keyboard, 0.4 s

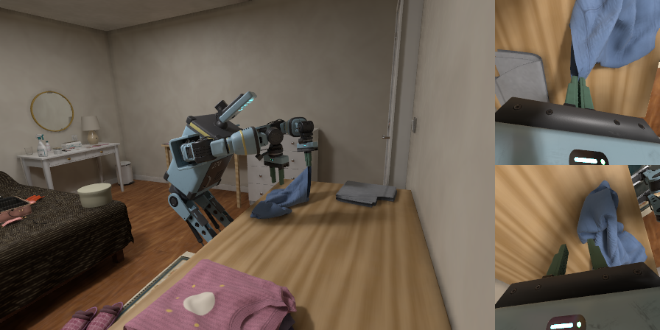R 121 367 1186, 6 100 5, -66 0 75, 37. L 329 372 1500, 6 98 -17, -69 16 71, 2. Base. Camera 1333, -1 24 97, 100 4 0

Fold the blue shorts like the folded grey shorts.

R> a7 f1 s4 e13 j2 L> a12 r33 s10 k3 q3 l1 x1
